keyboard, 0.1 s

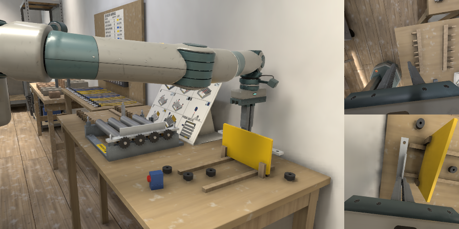R 262 302 914, 0 100 0, -83 0 -55, 5. L -533 181 1324, 0 100 0, 85 0 52, 43. Base. Camera 375, 0 24 97, 100 -1 0

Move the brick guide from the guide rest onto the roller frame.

R> r23 q2 x5
